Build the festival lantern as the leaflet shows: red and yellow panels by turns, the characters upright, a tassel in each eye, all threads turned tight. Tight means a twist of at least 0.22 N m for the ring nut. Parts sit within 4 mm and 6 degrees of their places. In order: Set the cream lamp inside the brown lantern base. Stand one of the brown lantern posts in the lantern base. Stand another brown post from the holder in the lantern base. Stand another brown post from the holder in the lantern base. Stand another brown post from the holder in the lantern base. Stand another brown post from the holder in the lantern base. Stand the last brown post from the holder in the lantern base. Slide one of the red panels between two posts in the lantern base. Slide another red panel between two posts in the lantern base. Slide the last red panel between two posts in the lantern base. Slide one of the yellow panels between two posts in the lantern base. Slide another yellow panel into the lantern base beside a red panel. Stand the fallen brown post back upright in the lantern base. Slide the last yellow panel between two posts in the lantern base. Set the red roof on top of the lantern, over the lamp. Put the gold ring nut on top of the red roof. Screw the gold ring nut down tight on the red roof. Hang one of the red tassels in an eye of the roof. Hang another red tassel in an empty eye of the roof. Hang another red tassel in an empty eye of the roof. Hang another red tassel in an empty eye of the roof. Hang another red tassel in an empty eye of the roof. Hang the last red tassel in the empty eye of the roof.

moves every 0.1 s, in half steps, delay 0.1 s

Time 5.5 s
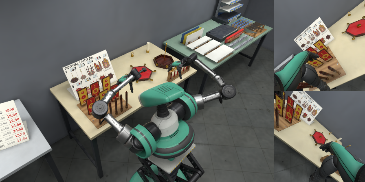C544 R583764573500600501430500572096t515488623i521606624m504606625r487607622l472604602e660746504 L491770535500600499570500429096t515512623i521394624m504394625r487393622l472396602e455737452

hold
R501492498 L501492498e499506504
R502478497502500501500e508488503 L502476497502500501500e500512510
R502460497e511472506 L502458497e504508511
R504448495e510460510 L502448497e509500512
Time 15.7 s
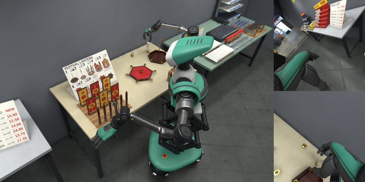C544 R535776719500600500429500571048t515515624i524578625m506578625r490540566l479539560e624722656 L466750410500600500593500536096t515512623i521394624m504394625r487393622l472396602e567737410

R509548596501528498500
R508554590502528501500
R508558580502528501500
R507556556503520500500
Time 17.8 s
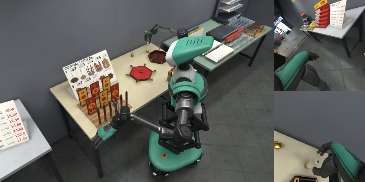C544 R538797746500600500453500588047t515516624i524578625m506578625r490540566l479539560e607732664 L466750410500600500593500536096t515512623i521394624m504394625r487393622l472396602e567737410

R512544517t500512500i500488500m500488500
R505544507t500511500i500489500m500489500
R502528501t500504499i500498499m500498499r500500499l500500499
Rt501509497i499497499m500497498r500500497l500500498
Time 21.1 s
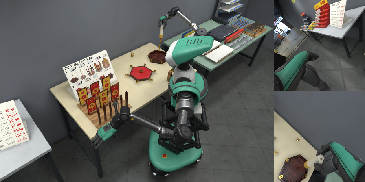C544 R568745723500600500423500564021t516529624i524564625m506566625r490542556l478542551e638721647 L466750410500600500593500536096t515512623i521394624m504394625r487393622l472396602e567737410

R496512492
R498514493502500501500
R501512498
R502512501
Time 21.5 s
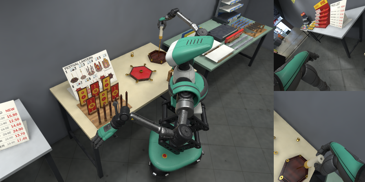C544 R567747722499600501423499564021t516529624i524564625m506566625r490542556l478542551e639722646 L466750410500600500593500536096t515512623i521394624m504394625r487393622l472396602e567737410

R500510500t500515495i499494498r500501500
R500506500
hold
hold
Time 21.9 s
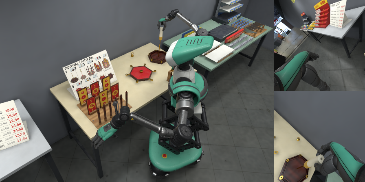C544 R567749722500600501423499564021t515529624i524564625m506566625r490543556l478542551e640722646 L466750410500600500593500536096t515512623i521394624m504394625r487393622l472396602e567737410

hold
R496506502
R495512503
R497512498
R503508490
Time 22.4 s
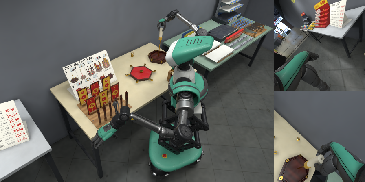C544 R567751723500600501423499564021t515529624i524564625m506566625r490543556l478542551e640723646 L466750410500600500593500536096t515512623i521394624m504394625r487393622l472396602e567737410

R509506495
R509508505
R503514505
R496526502499500502500
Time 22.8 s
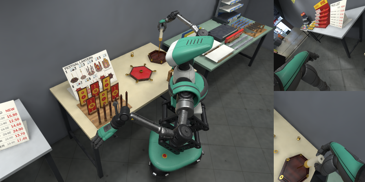C544 R568752722499600501423499564021t515529624i524564625m506566625r490543556l478542551e641723645 L466750410500600500593500536096t515512623i521394624m504394625r487393622l472396602e567737410

R497546500492500507500
R500566503484500513500
R503582505475500519500
R503590505473500522500
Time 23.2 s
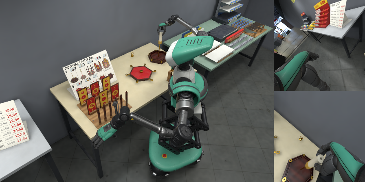C544 R567761722495600496423499564021t515529624i524564625m506566625r490543556l478542551e642727646 L466750410500600500593500536096t515512623i521394624m504394625r487393622l472396602e567737410

R505592507471500523500
R505590507471500523500
R504588508471500523500
R502586507474500520500
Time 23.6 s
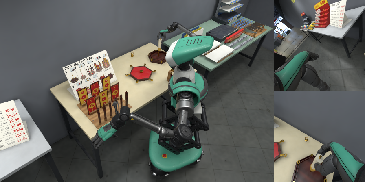C544 R567780722478595475423499563021t515529624i524564625m506565624r490543556l478542551e641739648 L466750410500600500593500536096t515512623i521394624m504394625r487393622l472396602e567737410

R502580504484500513500
R502570501
R502554501
R500542500
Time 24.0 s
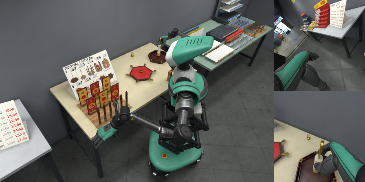C544 R568799722469588464423499564021t515528624i524564625m506565624r490543556l478542551e637748650 L466750410500600500593500536096t515512623i521394624m504394625r487393622l472396602e567737410

R500532500
R500524500
hold
hold
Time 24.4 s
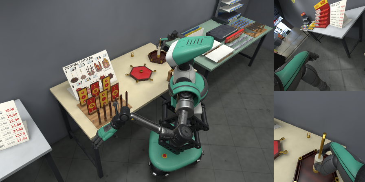C544 R567803723469588465423498564021t516529624i524564625m506565624r490543556l478542551e636750651 L466750410500600500593500536096t515512623i521394624m504394625r487393622l472396602e567737410

R502512501
R502512501
hold
hold
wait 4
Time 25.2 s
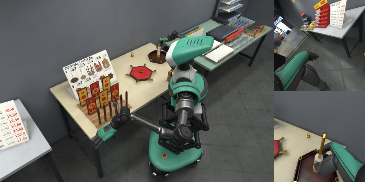C544 R567804723469588465423498564021t516529623i524564625m506565624r490543556l478542551e636751651 L466750410500600500593500536096t515512623i521394624m504394625r487393622l472396602e567737410

hold
hold
hold
hold
hold
hold
hold
hold
Rt498515496m499493498
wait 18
Rt497515496m500493499
hold
hold
hold
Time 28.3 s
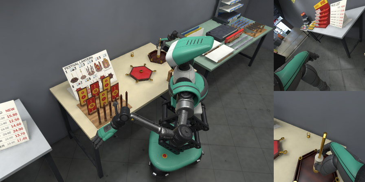C544 R567804723469588465423498564021t515529624i524564625m506566625r490543556l478542551e636751651 L466750410500600500593500536096t515512623i521394624m504394625r487393622l472396602e567737410

Rt497514497
Rt499507498i500497499m500497499
Rt500500499i500501500m500499500
Rt500499500m500501500
Rt500498500i500502500m500501500
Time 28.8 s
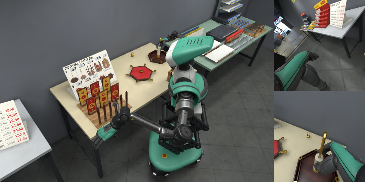C544 R567804723469588465423498564022t515528624i524565625m506566625r490543556l478542551e636751651 L466750410500600500593500536096t515512623i521394624m504394625r487393622l472396602e567737410

Rt500498500i500502500m500502500
Rt500497500i500503500m500503500
Rt500492500i500509500m500509500r500499504l500499501
Rt500492501i500509501l501498505
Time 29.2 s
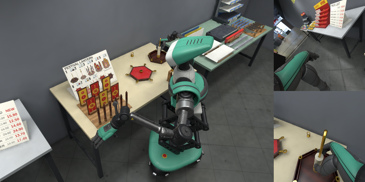C544 R568805723469588465423499564027t515525624i524567625m506569625r490543556l478542551e636751651 L466750410500600500593500536096t515512623i521394624m504394625r487393622l472396602e567737410

Rr500497504l501499504
Rm501502500r500499505l500499503
Rt500499500r500499505l501498503
Ri500501500r500501503l501498503
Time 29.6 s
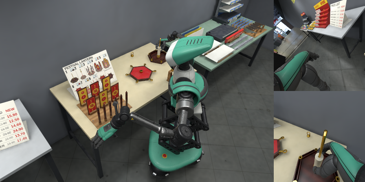C544 R568805723469588464423499564043t515518624i524576626m506577625r490540561l478540555e636751651 L466750410500600500593500536096t515512623i521394624m504394625r487393622l472396602e567737410

Rr500500502
Rl500500501
Rr500500501l500501501
R502498501
Rl500501501
hold
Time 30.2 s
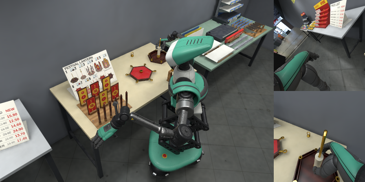C544 R568805723469588464423499564044t515517624i524577626m507577625r490540566l479539559e636751651 L466750410500600500593500536096t515512623i521394624m504394625r487393622l472396602e567737410

R503492502
R507478508
R510470513
R512468514t500501500i500499500
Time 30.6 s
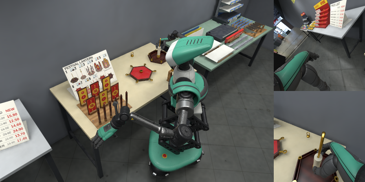C544 R568803723469588465423499564044t515517624i524577626m507577625r490540566l479539559e636750651 L466750410500600500593500536096t515512623i521394624m504394625r487393622l472396602e567737410

R508466509t500505500i500494500m500495500
R502466504
R495468496501498498500t500505500i500494500m500495500
R489470489t500501500i499498500m500499500
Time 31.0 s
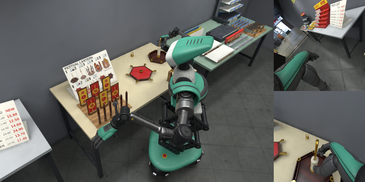C544 R570797725469588464423499564039t515520624i524573626m507574625r490540566l479539559e636748651 L466750410500600500593500536096t515512623i521394624m504394625r487393622l472396602e567737410

R484470485501498498500t500506499i499496499m500497499r500500499l500500499
R482470484t500502500i500499500m500498500r500499500l500500501
R476466481501498498500t500504500i500498500m500498500r499500500l501500500
R469458478502498497500t500508498i500496499m500496499r500500498l500500498
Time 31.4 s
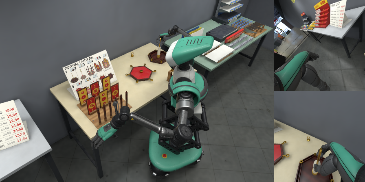C544 R567790723471589465422499563028t515526624i523568625m507570625r490540565l479539559e637745651 L466750410500600500593500536096t515512623i521394624m504394625r487393622l472396602e567737410

R453452466504496498500t500499500i500501500m500499500r500500501l501500500
R437446453505496497500m500501501r500500501l500500501
R429448439505496497500
R429458422504496495500
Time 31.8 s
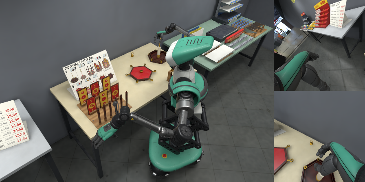C544 R558780716473591467421499561026t515527624i524568625m507569625r490540566l479539559e638740650 L466750410500600500593500536096t515512623i521394624m504394625r487393622l472396602e567737410

R434470412505496497500
R439478409505496497500
R442482406505496497500
R442484406504496495500
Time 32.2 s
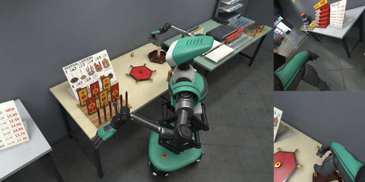C544 R543773699477593470419499559029t515525624i524569625m507569626r490540566l479539560e641734648 L466750410500600500593500536096t515512623i521394624m504394625r487393622l472396602e567737410

R443484404504494495500
R443486404505494497500
R443486404505496497500
R443486404505496497500
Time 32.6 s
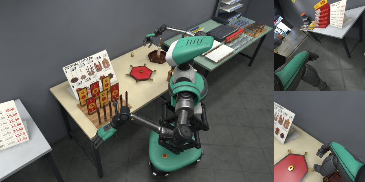C544 R531770679481595474417499556029t515525624i524569625m507569626r490540566l479539560e639728648 L466750410500600500593500536096t515512623i521394624m504394625r487393622l472396602e567737410

R445486405505496497500
R446488404505494497500
R446488404504494495500
R445488405505496497500e435508538
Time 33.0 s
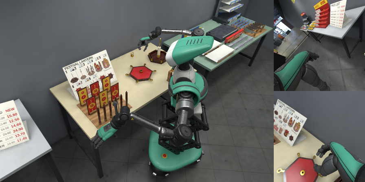C544 R519767659485596477415499553029t515525624i524569625m507569626r490540566l479539560e632724652 L466750410500600500593500536096t515512623i521394624m504394625r487393622l472396602e567737410

R445488405505496497500e421520542
R446488404505496497500
R448488401505496497500
R451490400505496497500
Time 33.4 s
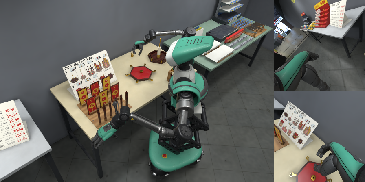C544 R508765642488597480414499551029t515525624i524569625m507569626r490540566l479539560e616727660 L466750410500600500593500536096t515512623i521394624m504394625r487393622l472396602e567737410

R456492397508494496500
R462494396508494496500
R470498392507494498500
R477500390505496497500e360558468
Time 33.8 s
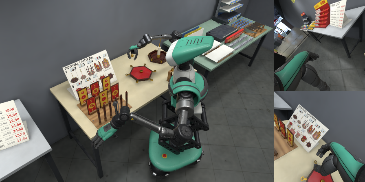C544 R497763618491598485412500548029t515525624i524569625m507569626r490540566l479539560e588740665 L466750410500600500593500536096t515512623i521394624m504394625r487393622l472396602e567737410

R485502389505496497500e368538452
R489504387507494498500e378526442
R495504387507494498500e390506436
R498508389507496495500e401478438
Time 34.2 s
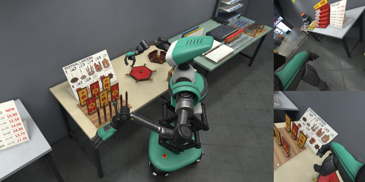C544 R493763595494599489411499545029t515525624i524569625m507569626r490540566l479539560e560750656 L466750410499600500593500536096t515512623i521394624m504394625r487393622l472396602e567737410

R498508389505496497500e414456438
R498510389505494497500e424444432
R500512390505494497500e431438423
R500514390505496497500e439432419
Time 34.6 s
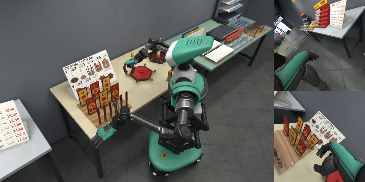C544 R492765571497600493409500542029t515525624i524569625m507569626r490540566l479539560e540742642 L466750410500600500593500536096t515512623i521394624m504394625r487393622l472396602e567737410

R500522393505496497500e448432411
R499532398507496498500e458436408
R499542420504496498500e471460427
R501546450501498498500e482492452
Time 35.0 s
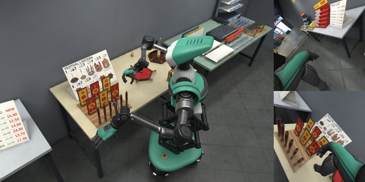C544 R492770548499600499408500539029t515525624i524569625m507569626r490540566l479539560e529728623 L466750410500600500593500536096t515512623i521394624m504394625r487393622l472396602e567737410

R502540478
R501526496500500500500
R500510500
hold
